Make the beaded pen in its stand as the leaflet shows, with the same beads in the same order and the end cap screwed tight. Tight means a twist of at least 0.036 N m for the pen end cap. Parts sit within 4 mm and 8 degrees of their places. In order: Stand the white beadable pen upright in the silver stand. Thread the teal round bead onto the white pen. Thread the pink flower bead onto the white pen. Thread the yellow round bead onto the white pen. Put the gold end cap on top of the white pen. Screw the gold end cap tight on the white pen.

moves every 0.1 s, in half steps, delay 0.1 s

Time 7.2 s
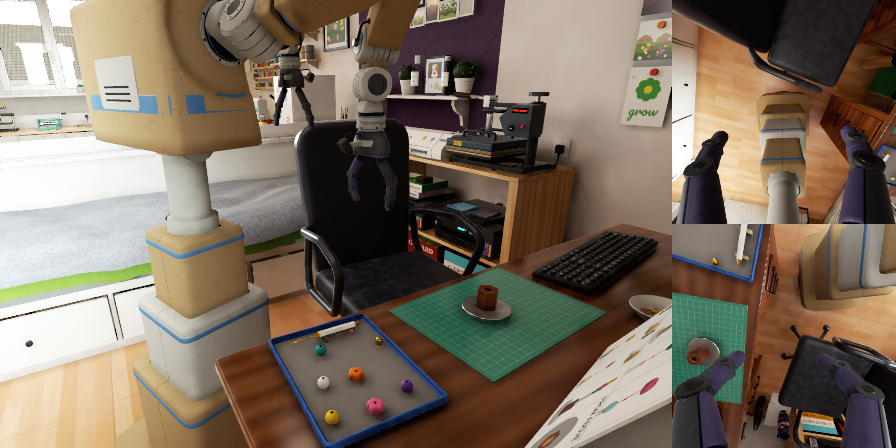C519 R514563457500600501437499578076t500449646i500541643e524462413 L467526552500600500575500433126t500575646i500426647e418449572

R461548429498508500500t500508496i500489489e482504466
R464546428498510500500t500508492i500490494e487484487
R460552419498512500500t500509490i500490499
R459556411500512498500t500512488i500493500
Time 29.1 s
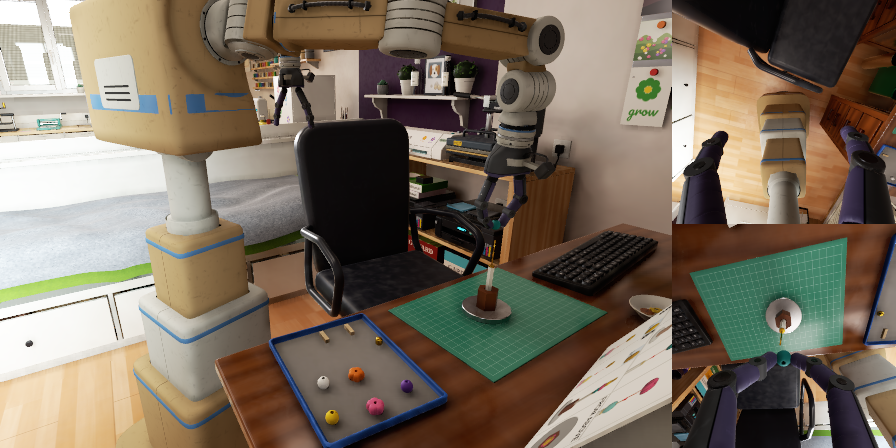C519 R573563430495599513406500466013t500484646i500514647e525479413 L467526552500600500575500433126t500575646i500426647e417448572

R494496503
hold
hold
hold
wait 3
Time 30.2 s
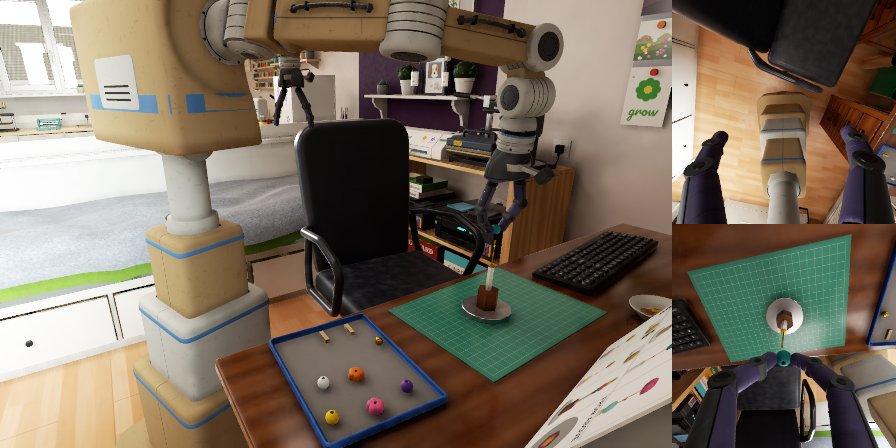C519 R574567431495599513406500466013t500484646i500514647e527481415 L467526552500600500575500433126t500575646i500426647e417448572

R496516500
R494514499
R494506499
R494500501
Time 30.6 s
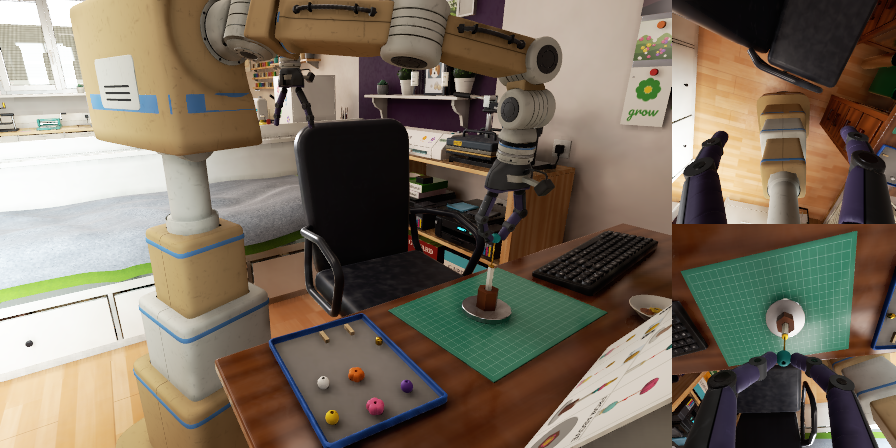C519 R574570431495599513406500466013t500484646i500514647e527482416 L467526552500600500575500433126t500575646i500426647e417448572

hold
hold
hold
R494510499
R494526499
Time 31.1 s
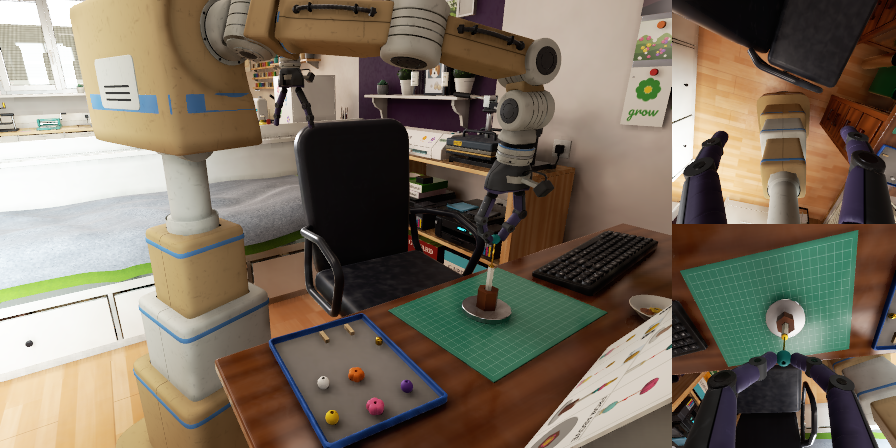C519 R574571431495599513406500466013t500484646i500514647e527483416 L467526552500600500575500433126t500575646i500426647e417448572

R492534499
R492534499
R492532499
R494528499t500505498i500494498
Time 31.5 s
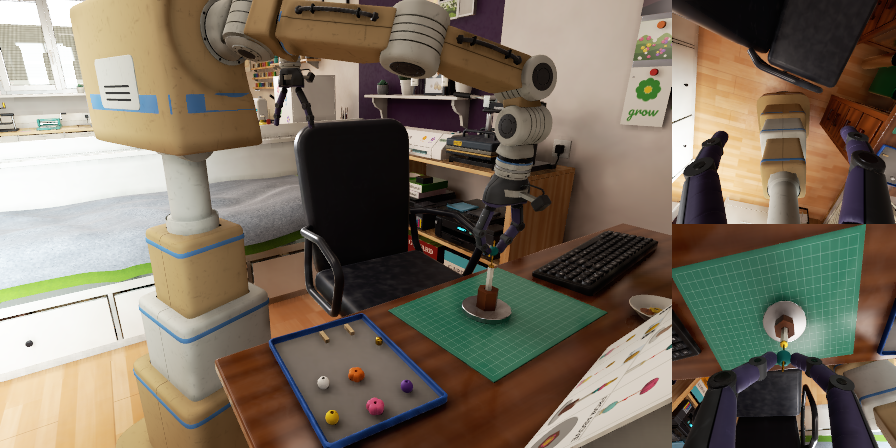C519 R573578431495599513406500465013t500484646i500514647e527486418 L467526552500600500575500433126t500575646i500426647e417448572

R494516499t500502499i500498499
Rt500499500i500501500
Rt500497500i500503500
Rt500495500i500505500
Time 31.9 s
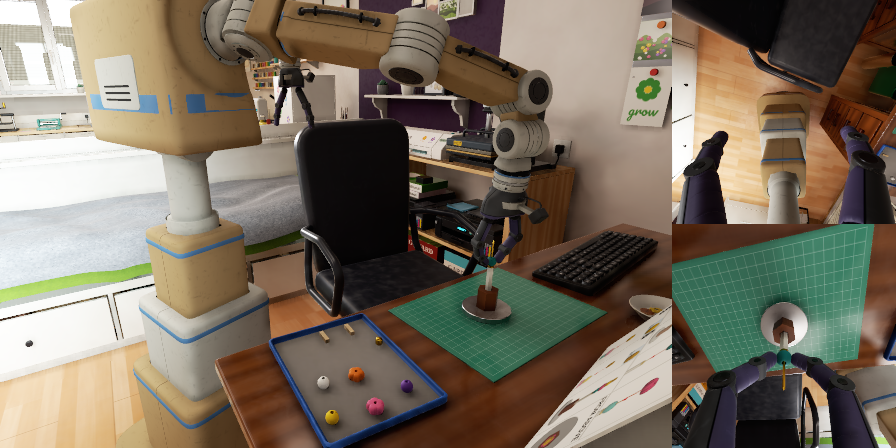C519 R573582431495599513406500466016t500483646i500516647e527488419 L467526552500600500575500433126t500575646i500426647e417448572

Rt500494500i500506500
Rt500496500
hold
Ri500501500
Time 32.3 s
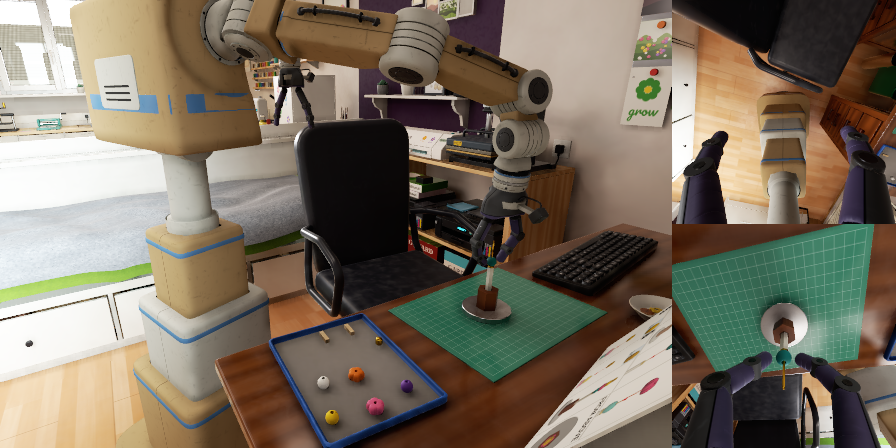C519 R573582431495599513406500466028t500477646i500522647e527488419 L467526552500600500575500433126t500575646i500426647e417448572

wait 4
R494496499
hold
hold
R494476499
R492454499
R489432495
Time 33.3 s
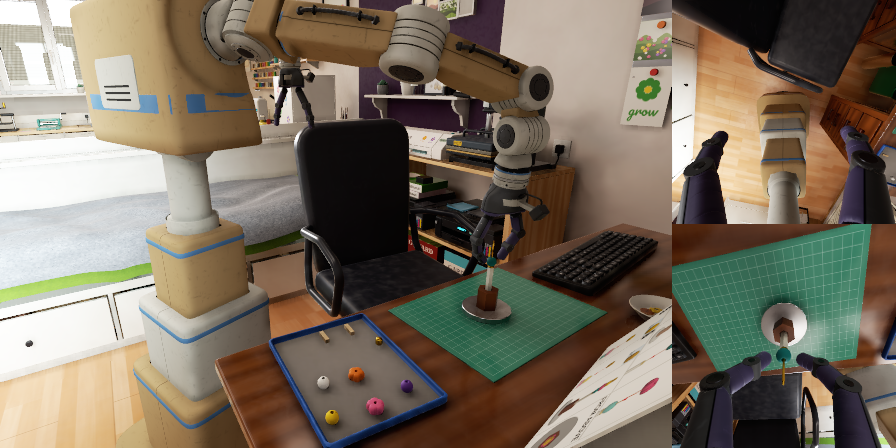C519 R573578431495599513406500466028t500477646i500522647e527485417 L467526552500600500575500433126t500575646i500426647e417448572

R479424486t500497500i500503499
R454448461
R431484434i500502500
R418512421498500500500
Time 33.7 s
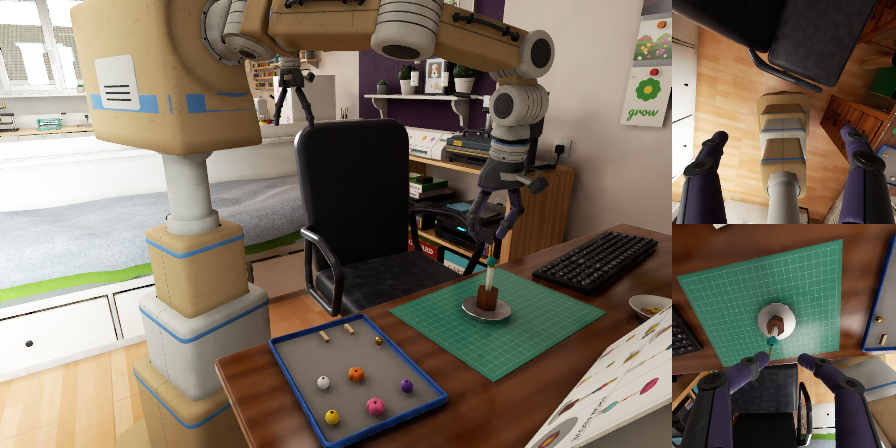C519 R566568423496599513406500466033t500475646i500524646e519477404 L467526552500600500575500433126t500575646i500426647e417448572

R418524421496498500500e450470444
R420530425496498500500e453476453
R420534425496498498500e454482461
R420534423496498498500
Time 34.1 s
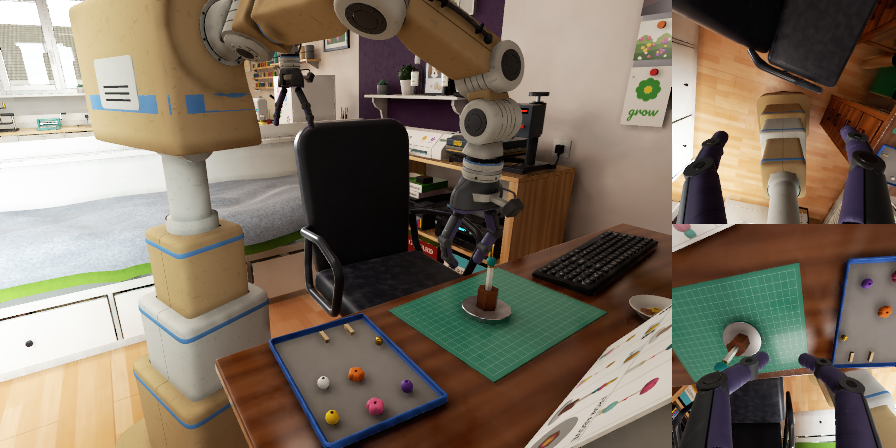C519 R549575406497600509407500464034t500474646i500525647e508471392 L467526552500600500575500433126t500575646i500426647e417449572

R422532423496498498500
R420532421496500498500
R420532421494500497500e468498478
R422534423494498497500
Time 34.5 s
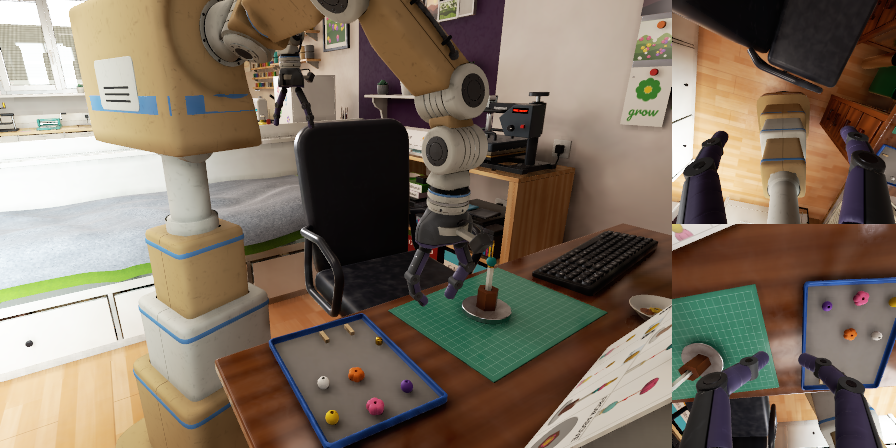C519 R533583390498600506407500464034t500474646i500525647e500467387 L466526552500600500575500433126t500575646i500426647e417448572

R424534425496498498500
R420534421494498497500
R426532426494498497500
R438526437494498497500e464526480
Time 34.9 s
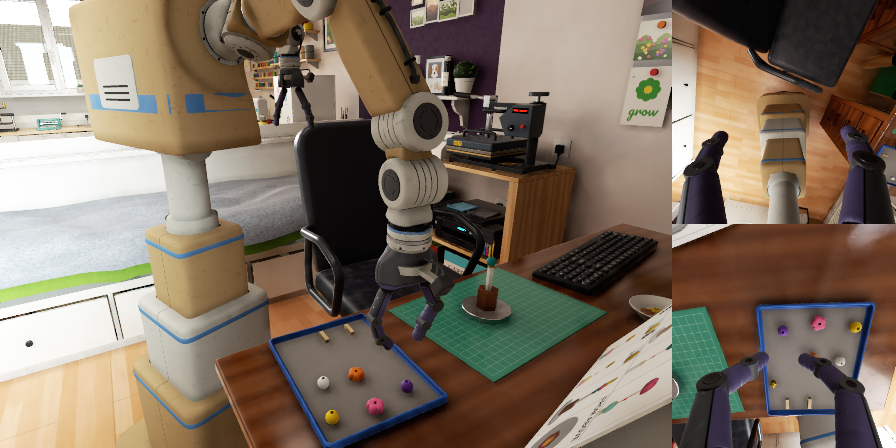C519 R518591374499600502407500462034t500474646i500525647e495469384 L466526552500600500575500433126t500575646i500426647e417448572

R453524451e429550466
R460528463e413566466 Le505502492
R472530479498500500500e434570481
R483530490e458564493
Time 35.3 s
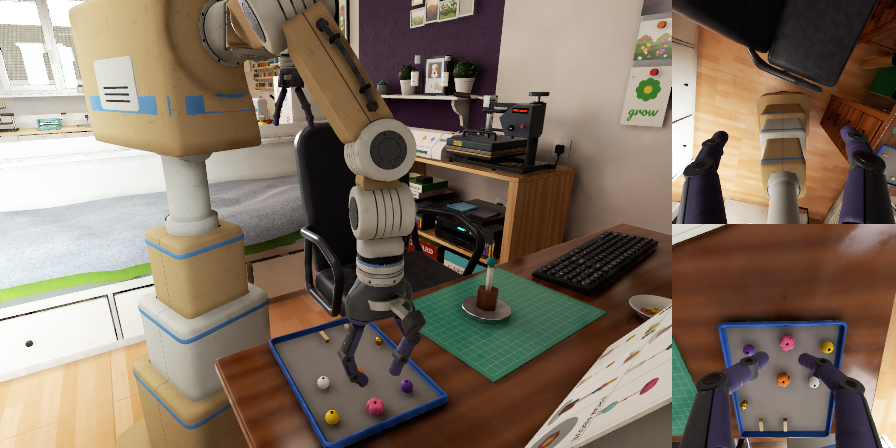C519 R510597365501600501408501462034t500474646i500525647e480480378 L466526552500600500575500433126t500575646i500426647e417449572

R494520499e484542500
hold
hold
hold
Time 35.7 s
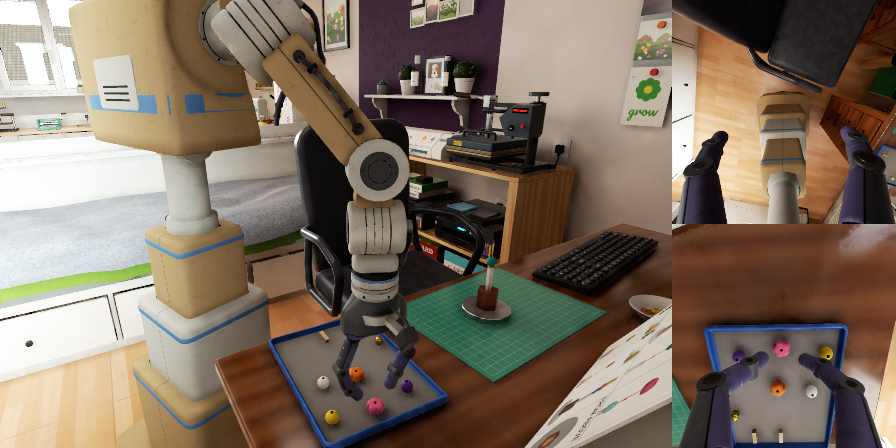C519 R510600365500600500408500462034t500474646i500525647e478485377 L467526552500600500575500433126t500575646i500426647e417449572

hold
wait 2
R500498500
hold
hold
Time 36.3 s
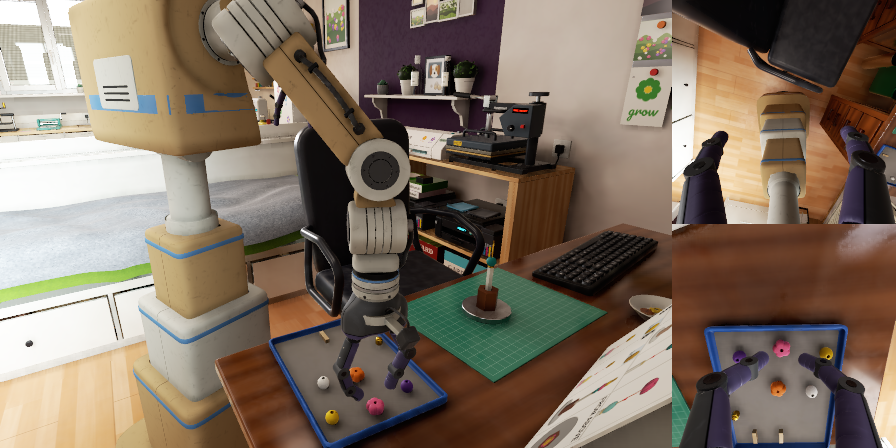C519 R510600365500600500408500462034t500474646i500525647e478486378 L466526552500600500575500433126t500575646i500426647e417449572

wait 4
R500510502e496526504
R502526502e493550507
R502532502e493558511
R498530502e495552511
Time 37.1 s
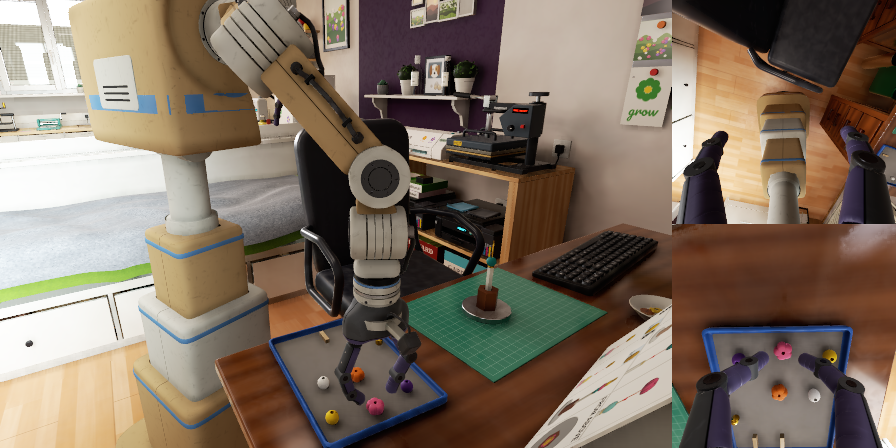C519 R511604365500600500408500462034t500474646i500525647e476493379 L466526552500600500575500433126t500575646i500426647e417449572

R498516504e499530508
Re502512504
hold
Rt500504500i500495500
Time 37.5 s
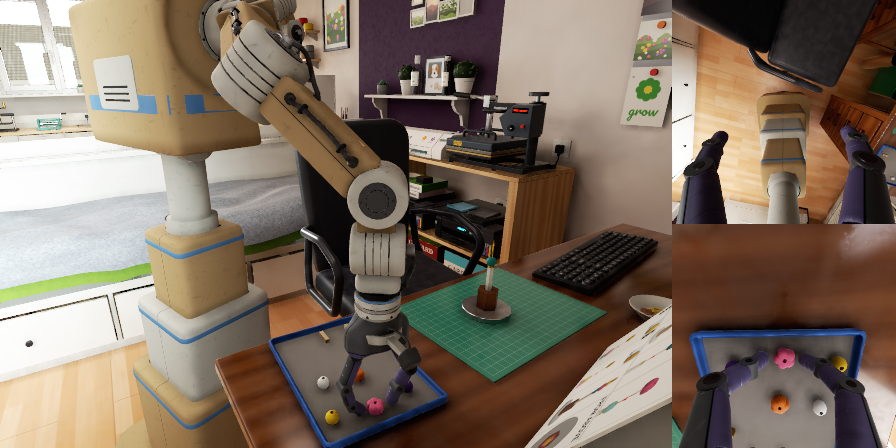C519 R511608366500600500408500462034t500474646i500525647e475497380 L466526552500600500575500433126t500575646i500426647e417449572

hold
Rt500504500i500495500
Rt500504500i500495500
Rt500504500i500495500
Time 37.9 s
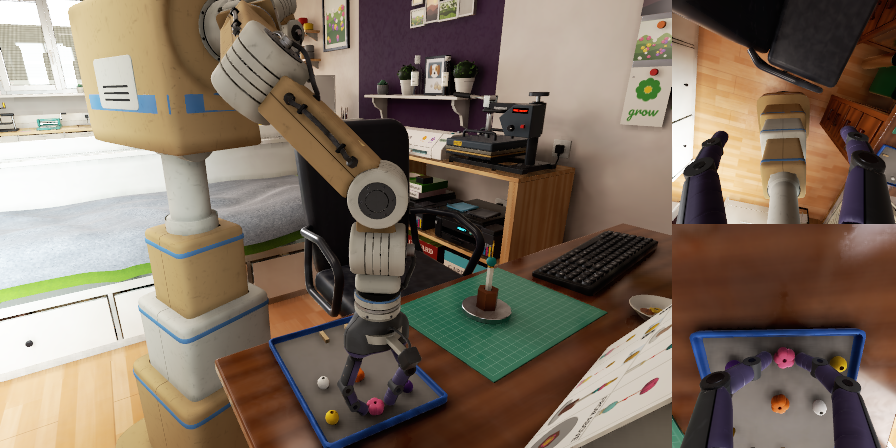C519 R511608366500600500408500462023t500479646i500519647e475497380 L466526552500600500575500433126t500575646i500426647e418449572

Rt500504500i500495500
Rt500501500i500497499
Rt500504498i500492497
Rt500508497i500487495
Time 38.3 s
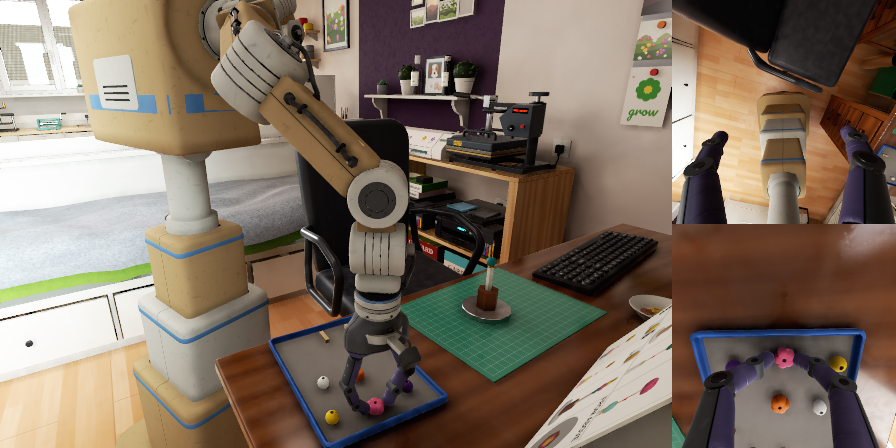C519 R511608366500600500408500462020t500481646i500517647e475497380 L466526552500600500575500433126t500575646i500426647e418449572

Ri500487495
Rt500509497i500487495
hold
hold
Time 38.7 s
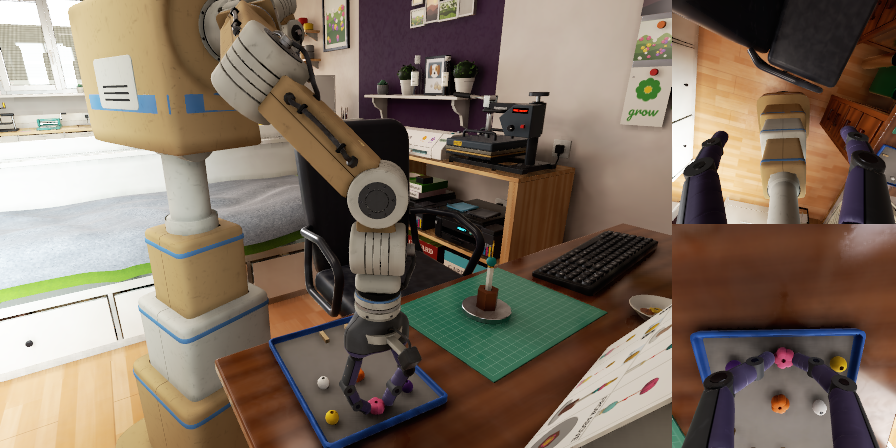C519 R511608366500600500408500462018t500481646i500516646e475497380 L466526552500600500575500433126t500575646i500426647e418449572

R496478500
R500460502500502500500
R509446513500504500500
R521444526500506500500
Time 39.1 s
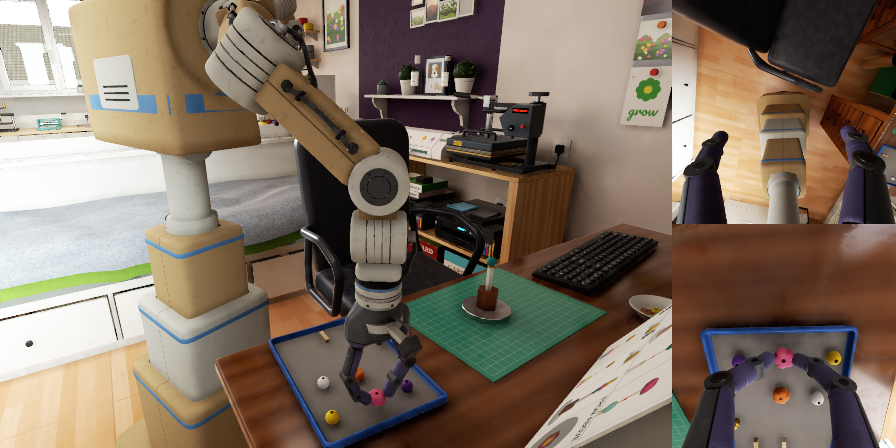C519 R512601367500600500407500463018t500481646i500516646e474492378 L466526552500600500575500433126t500575646i500426647e417449572

R543444547502510500500
R561446565502516500500
R568450574500518500500e545494509
R570450576500518500500e551498514
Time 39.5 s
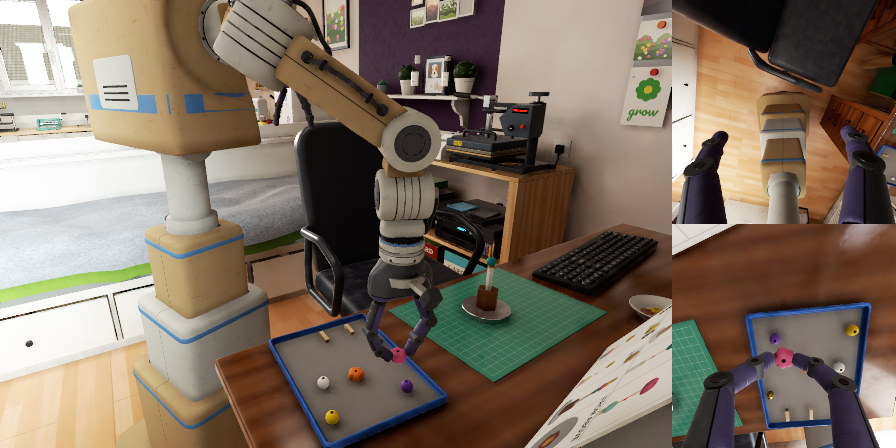C519 R523590379500600500404500472018t500481646i500516646e480487378 L467526552500600500575500433126t500575646i500426647e418449572

R570448576502516500500e560498519
R566448574502516500500e568496523
R566450574500516500500e575486528
R568448574500518500500e585466535
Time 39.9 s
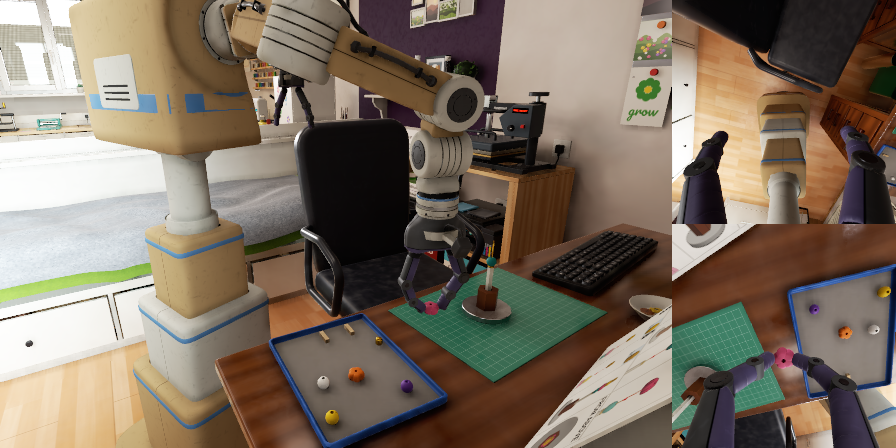C519 R538580394501600500401501484018t500481646i500516646e492485382 L467526552500600500575500433126t500575646i500426647e417449572

R568450576500518500500
R568450576502518500500
R568448576502518500500
R566448574500516500500
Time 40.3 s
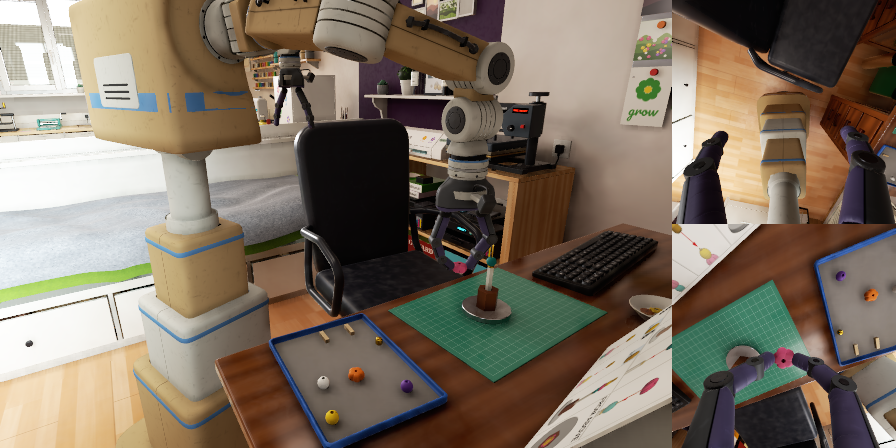C519 R553570410500600500400500497018t500481646i500516646e507480391 L467526552500600500575500433126t500575646i500426647e418448572

R568448576500516500500
R567450572500516500500
R565454569500516500500
R554464560500514500500
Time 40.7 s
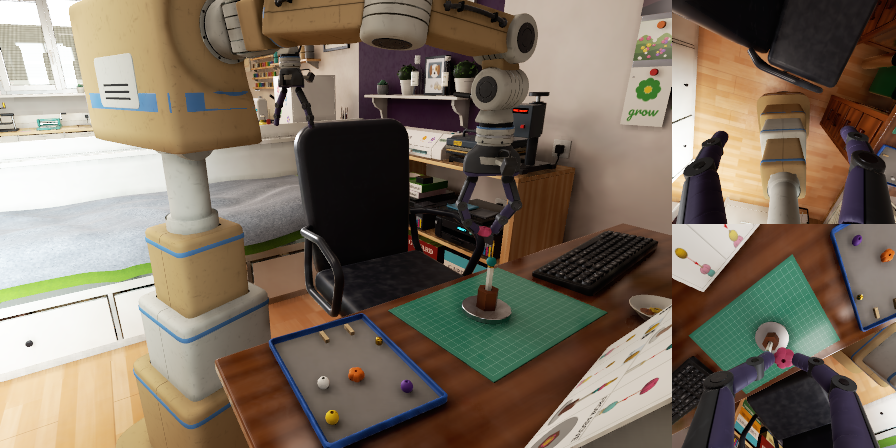C519 R568561425500600500400500509018t500481646i500516646e521476405 L467526552500600500575500433126t500575646i500426647e417448573

R534486542498510500500
R514506518
R502510504
R496502500
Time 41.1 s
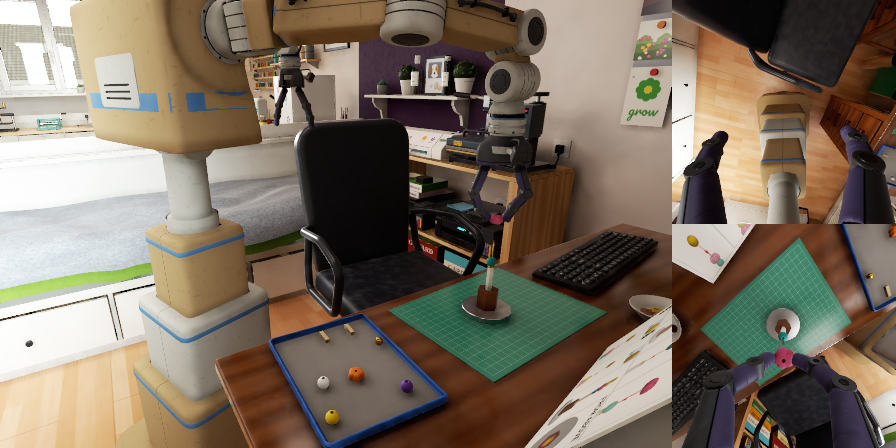C519 R573561431499600500401499513018t500481646i500516646e526475413 L467526552500600500575500433126t500575646i500426647e417448572

hold
hold
hold
hold
hold
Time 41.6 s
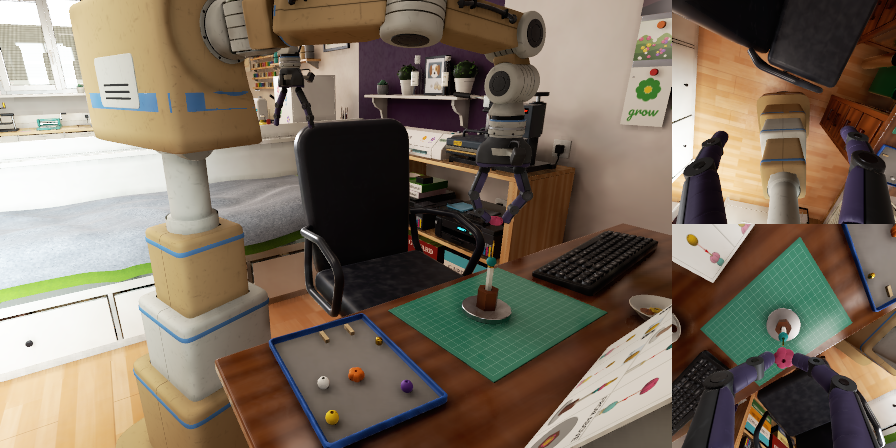C519 R573561431500600500401500513018t500481646i500516646e526475413 L467526552500600500575500433126t500575646i500426647e417448573

R496508500
R498522500
R498528502
R498526502
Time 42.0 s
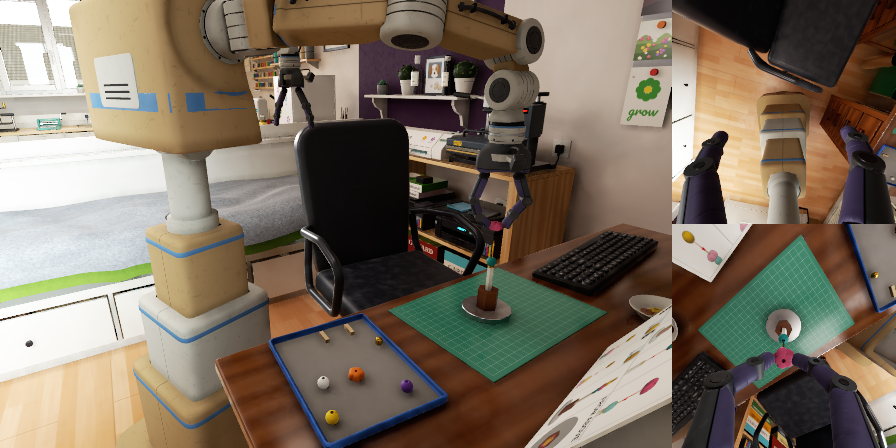C519 R573565431500600499401500513018t500481646i500516646e526476414 L467526552500600500575500433126t500575646i500426647e417448573

R496520500
R496514500
R496512500
R496512500
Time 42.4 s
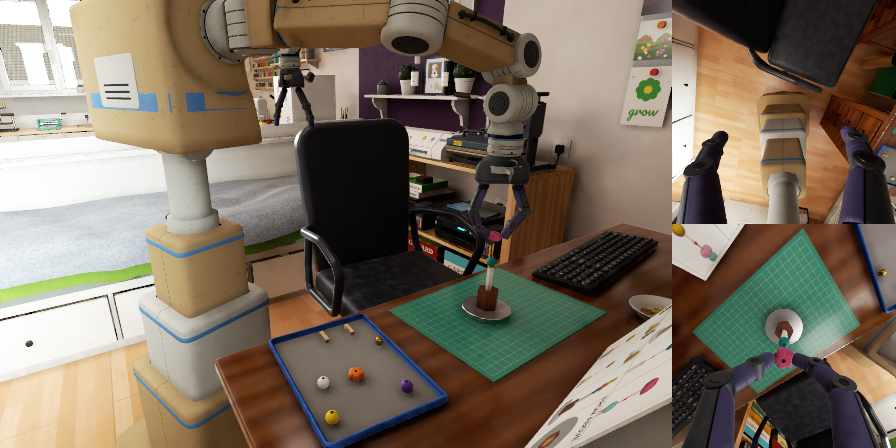C519 R573569431500600499401500513018t500481646i500516646e527477415 L467526552500600500575500433126t500575646i500426647e417448573

Rt500509497i500489496
hold
R496496500
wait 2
R496510502
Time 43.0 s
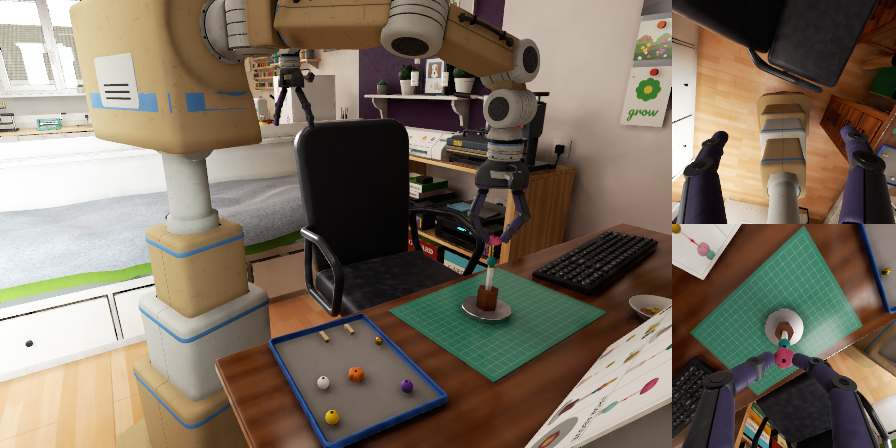C519 R573571431500600500401500513018t500481646i500516646e527477416 L467526552500600500575500433126t500575646i500426647e417448573

R494524501
R494530499
R496526500t500507497i500491497
R496514500t500502499i500497499
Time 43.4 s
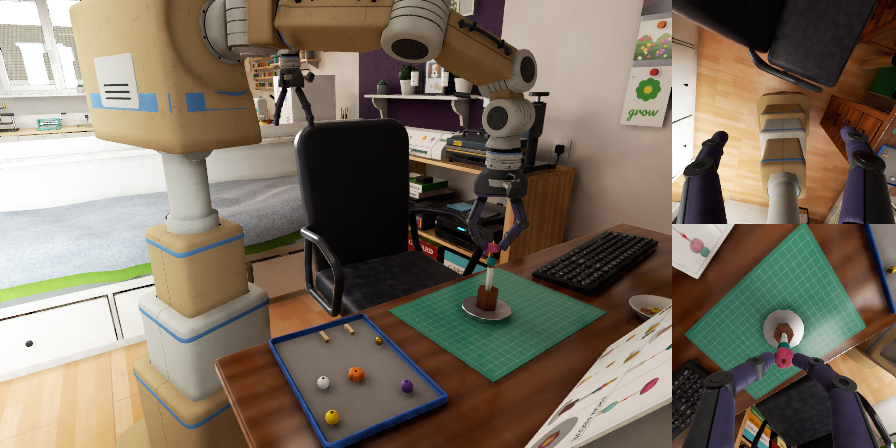C519 R573576431499600499401500513018t500481646i500516646e528480417 L467526552500600500575500433126t500575646i500426647e417448572

Rt500499500i500501500
Rt500497500i500503500
Rt500495500i500505500
Rt500493500i500508500
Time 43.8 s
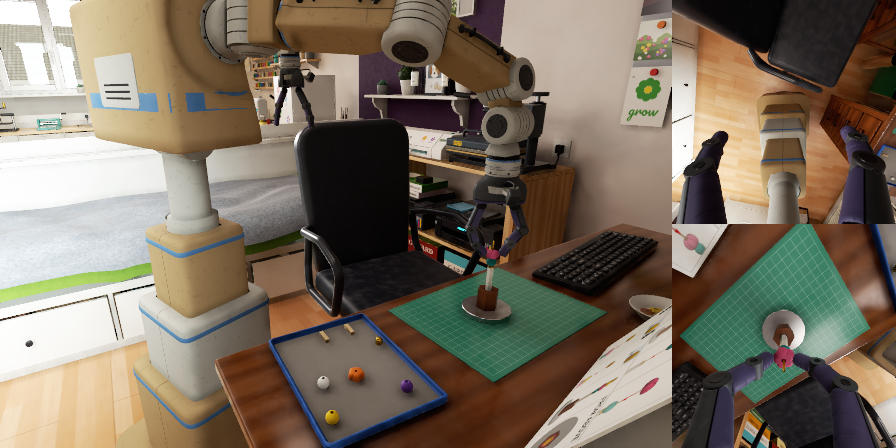C519 R573578431500600500401500513023t500479646i500519646e528480417 L467526552500600500575500433126t500575646i500426647e417448573

Rt500496500i500506500
hold
hold
hold
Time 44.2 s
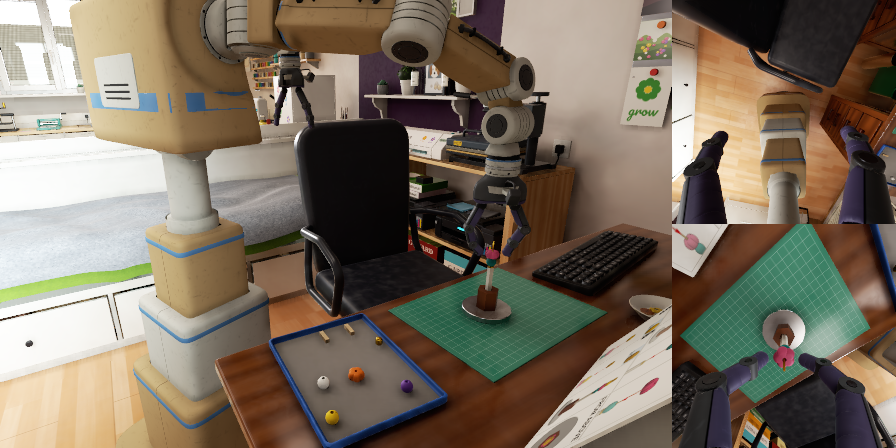C519 R573578431500600500401500513035t500474646i500525646e528480417 L467526552500600500575500433126t500575646i500426647e417448572

R496478500
R492460497t500504500i500496500
R477456485500504500500t500505499i500492498
R461464472500508500500t500503500i500497500
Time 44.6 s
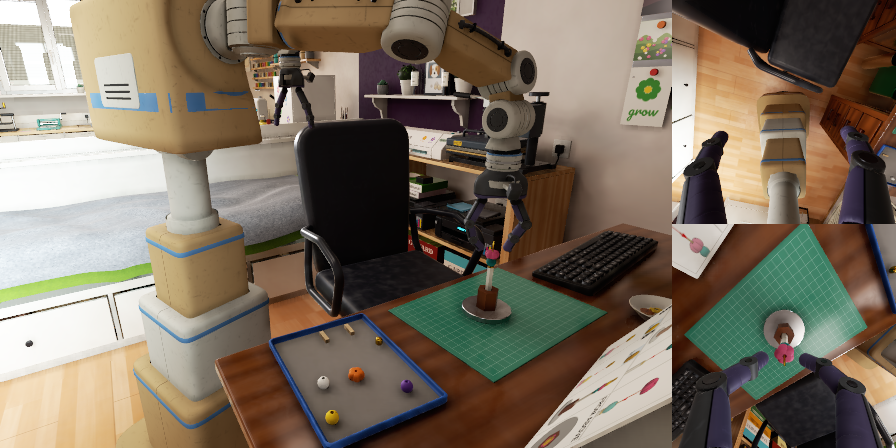C519 R573573431500600500401500513031t500476646i500524646e526478413 L467526552500600500575500433126t500575646i500426647e417448572

R441486451500512500500t500506499i500491498
R426510436500516500500t500499501i500501501e445506430
R415522426502518500500t500499501i500502501e438512425
R415524428502518502500e433516434
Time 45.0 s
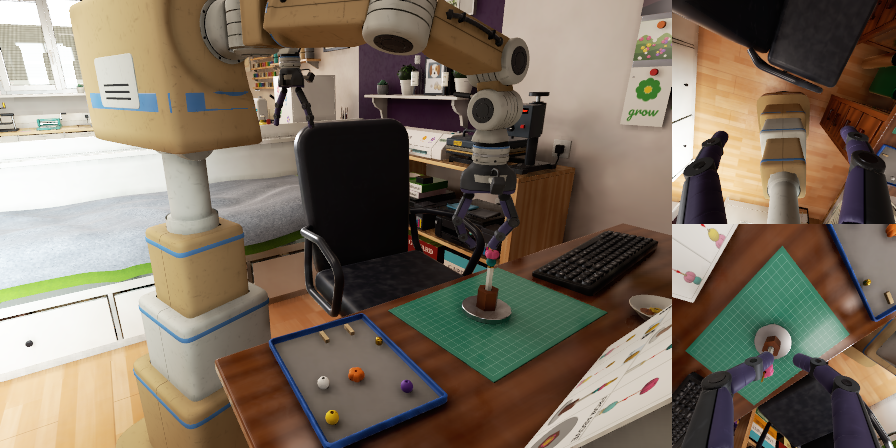C519 R560572419501600499403501523022t500479646i500518646e514478397 L466526552500600500575500433126t500575646i500426647e417449572

R415524430502518502500
R417524431500518500500
R417524427500518500500
R415524426500518500500
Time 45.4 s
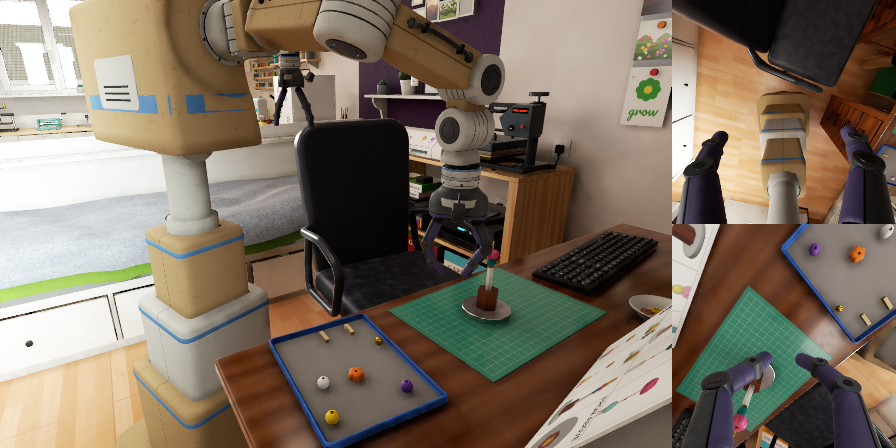C519 R543578404501600500407501536027t500478646i500521647e498480385 L467526552500600500575500433126t500575646i500426647e417449572

R415524426500518500500e425506464
R413524426500518500500e423510468
R415524428502518500500e428510474
R415524426500518500500e432506481
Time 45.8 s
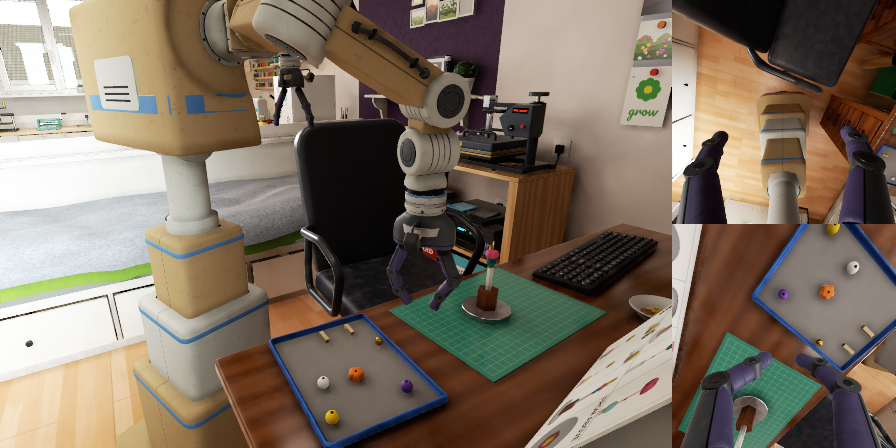C519 R526584389500600500412500548027t500478646i500521647e482481378 L466526552500600500575500433126t500575646i500426647e417449572

R417524429500518500500e433502487
R417524429500518500500e437504491
R417524429500518500500e440512494
R417526429500518500500
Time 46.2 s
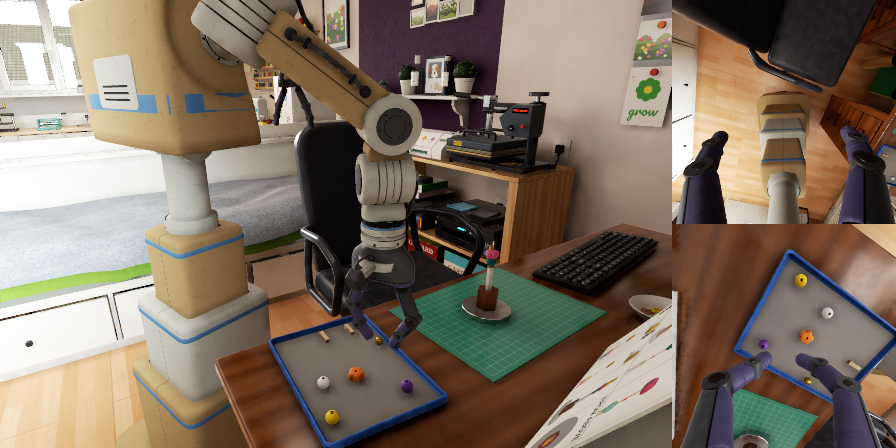C519 R509589373500600500419500559027t500478646i500521647e468482376 L466526552500600500575500433126t500575646i500426647e418448572

R425530435500516500500
R438530445498514500500
R461534466
R483530486
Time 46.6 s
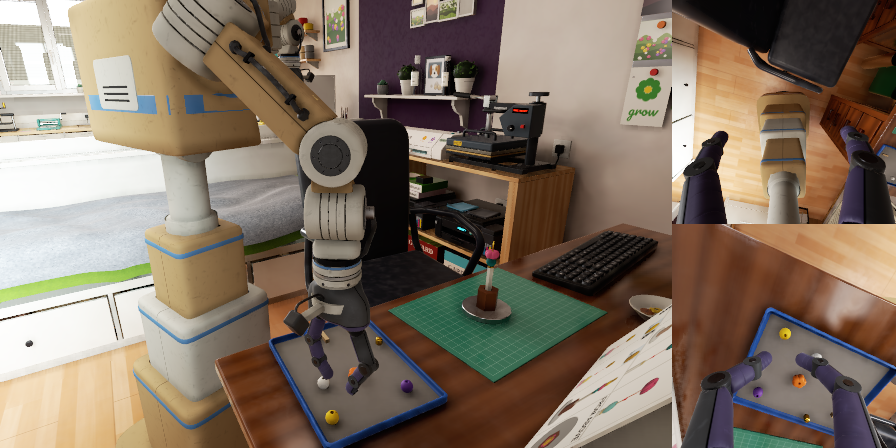C519 R495596361500600500426500568027t500478646i500521647e461486376 L466526552500600500575500433126t500575646i500426647e418449572

R494518497
hold
hold
hold
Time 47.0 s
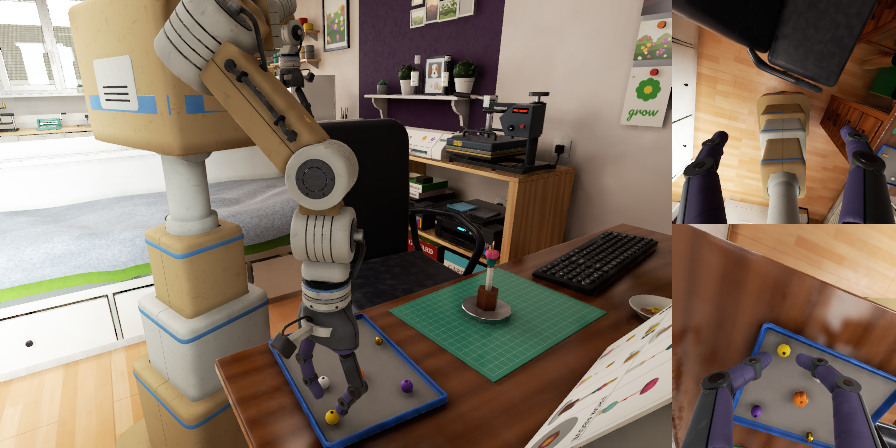C519 R494600360500600500426500568027t500478646i500521647e462488376 L466526552500600500575500433126t500575646i500426647e418449572

hold
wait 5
R500512502
R504528504
R504534504
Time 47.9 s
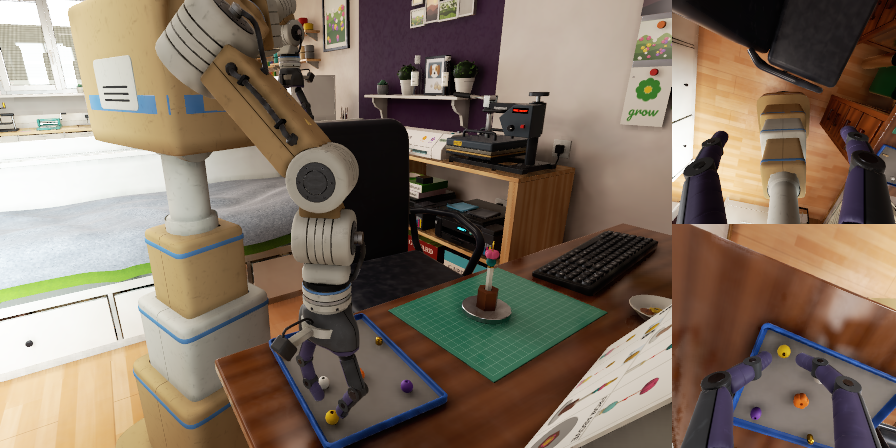C519 R495603360500600500426500568027t500478646i500521647e463491377 L466526552500600500575500433126t500575646i500426647e418449572

R500528502
R498516502
hold
hold
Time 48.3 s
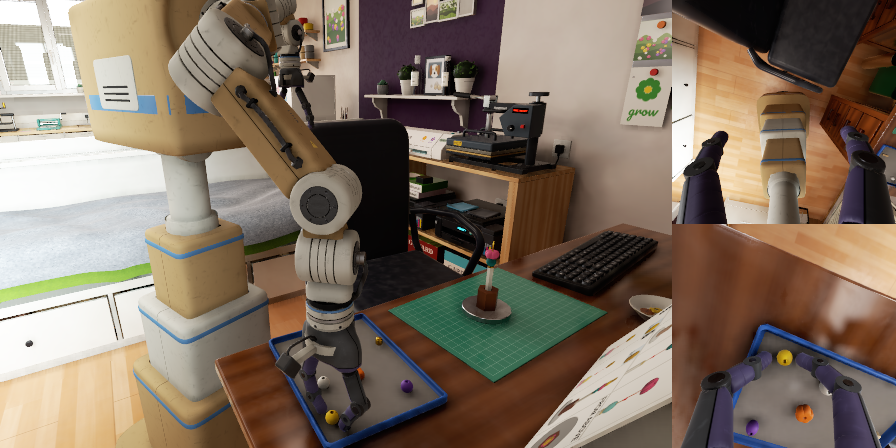C519 R495608360500600500426500568027t500478646i500521647e464494377 L466526552500600500575500433126t500575646i500426647e417449572

Rt500506500i500495500
hold
Rt500506500i500495500
Rt500506500i500495500
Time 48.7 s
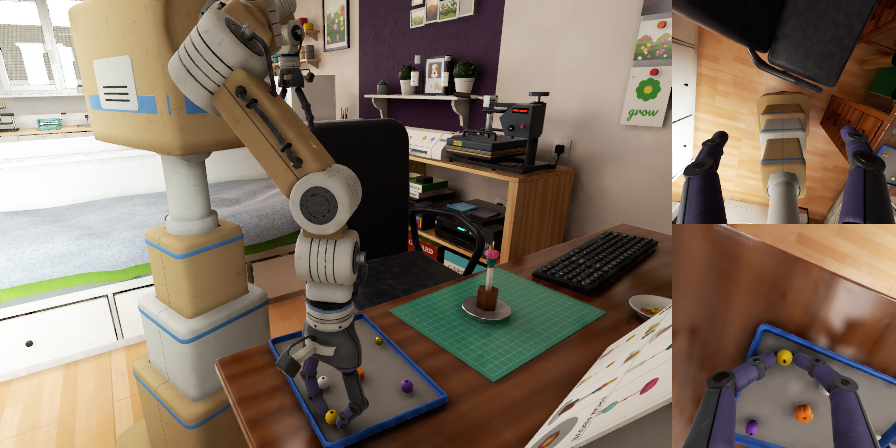C519 R495607360500600500426500568017t500484646i500517647e464494377 L466526552500600500575500433126t500575646i500426647e418449572

Rt500506500i500495500
Rt500503498i500496498
Rt500505497i500491496
Rt500506496i500489495
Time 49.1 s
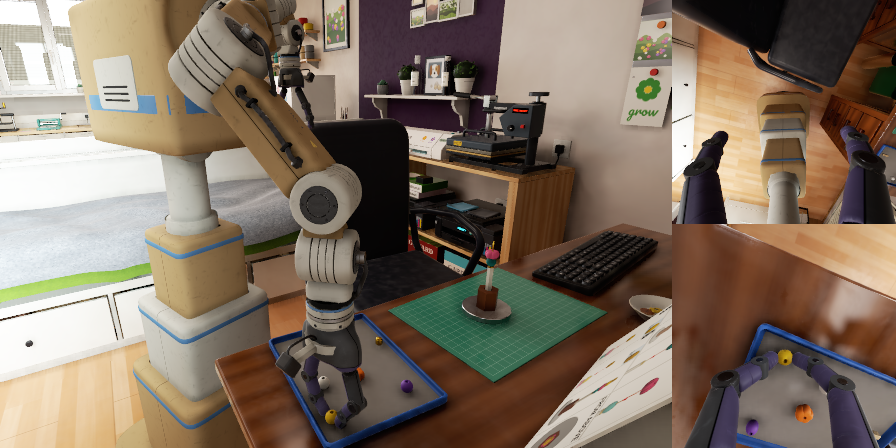C519 R495607360500600500426500568014t500485646i500516647e464494377 L466526552500600500575500433126t500575646i500426647e418449572

hold
Rt500507498i500490497
hold
hold
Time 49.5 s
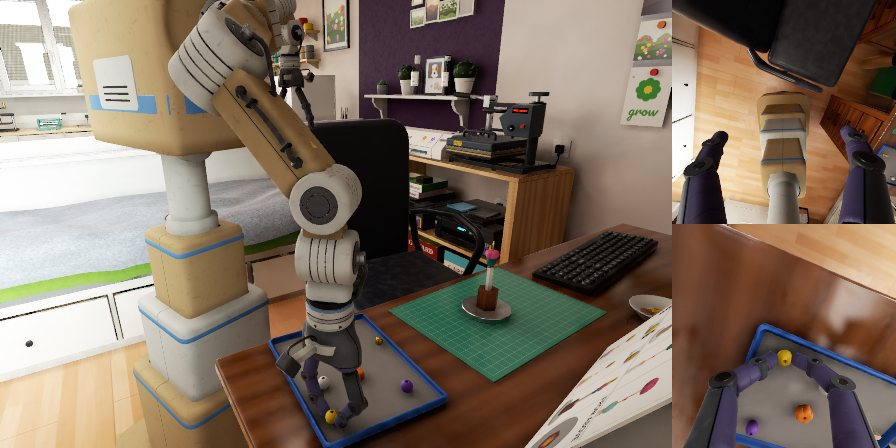C519 R495607360500600500426500568013t500486646i500516647e464494377 L466526552500600500575500433126t500575646i500426647e418449572

hold
R498478500
R500460502
R511448511
R525446527
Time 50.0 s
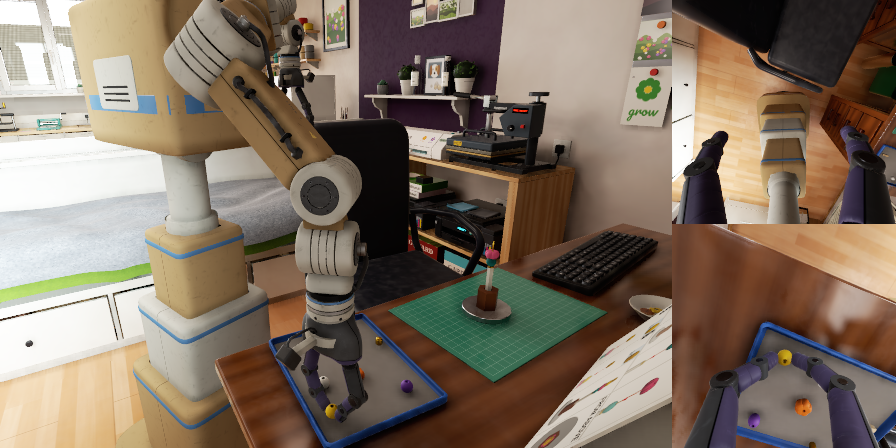C519 R496602361500600499426500568013t500486646i500516647e463489376 L466526552500600500575500433126t500575646i500426647e418449572

R547448545
R568454562502498500500e538486500
R579458571502496500500e550494503
R581458573
